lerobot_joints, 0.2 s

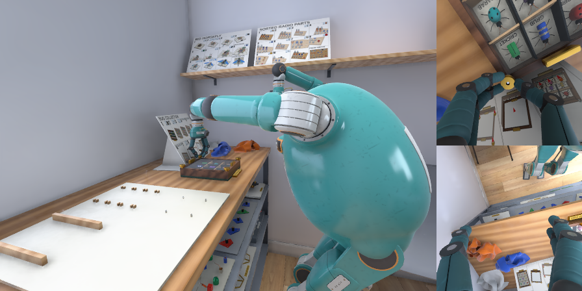R joints 143 116 -84 129 124 -110 -42, 291 -358 245, 0 0 -100, 0 100 0, 126, tips 0 -75 146, 12 74 147, -12 74 147. L joints 119 14 -82 36 -80 88 115, 610 -59 61, 0 -1 -100, 37 93 -1, 15, tips 0 16 145, 12 -16 146, -12 -16 146. Torso joints 415. Base. Camera -43 822 299, 51 -84 -17, -86 -52 -3
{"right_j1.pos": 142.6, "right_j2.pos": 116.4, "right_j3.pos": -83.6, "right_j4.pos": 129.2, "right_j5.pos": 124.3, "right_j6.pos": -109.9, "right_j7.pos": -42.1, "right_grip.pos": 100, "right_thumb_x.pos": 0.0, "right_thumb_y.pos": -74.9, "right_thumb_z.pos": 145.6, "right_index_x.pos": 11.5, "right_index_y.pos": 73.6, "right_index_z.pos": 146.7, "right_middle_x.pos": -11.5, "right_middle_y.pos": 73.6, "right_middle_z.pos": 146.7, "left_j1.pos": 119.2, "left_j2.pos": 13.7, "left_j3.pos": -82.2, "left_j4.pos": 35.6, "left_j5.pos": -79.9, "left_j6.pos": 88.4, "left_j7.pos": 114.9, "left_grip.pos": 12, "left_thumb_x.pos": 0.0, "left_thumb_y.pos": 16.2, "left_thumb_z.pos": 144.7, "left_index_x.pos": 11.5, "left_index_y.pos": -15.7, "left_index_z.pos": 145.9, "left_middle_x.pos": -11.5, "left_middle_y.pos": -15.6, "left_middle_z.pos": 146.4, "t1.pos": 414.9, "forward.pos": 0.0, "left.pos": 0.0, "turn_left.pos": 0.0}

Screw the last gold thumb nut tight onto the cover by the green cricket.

{"right_j1.pos": 142.6, "right_j2.pos": 116.4, "right_j3.pos": -83.6, "right_j4.pos": 129.2, "right_j5.pos": 124.3, "right_j6.pos": -109.9, "right_j7.pos": -42.0, "right_grip.pos": 100, "right_thumb_x.pos": 0.0, "right_thumb_y.pos": -74.9, "right_thumb_z.pos": 145.6, "right_index_x.pos": 11.5, "right_index_y.pos": 73.6, "right_index_z.pos": 146.8, "right_middle_x.pos": -11.5, "right_middle_y.pos": 73.6, "right_middle_z.pos": 146.8, "left_j1.pos": 119.1, "left_j2.pos": 12.9, "left_j3.pos": -81.5, "left_j4.pos": 33.9, "left_j5.pos": -80.7, "left_j6.pos": 89.0, "left_j7.pos": 86.6, "left_grip.pos": 0, "left_thumb_x.pos": 0.0, "left_thumb_y.pos": -12.8, "left_thumb_z.pos": 128.2, "left_index_x.pos": 11.5, "left_index_y.pos": 7.3, "left_index_z.pos": 135.0, "left_middle_x.pos": -11.5, "left_middle_y.pos": 9.5, "left_middle_z.pos": 134.4, "t1.pos": 415.0, "forward.pos": -0.1, "left.pos": 0.0, "turn_left.pos": 0.0}
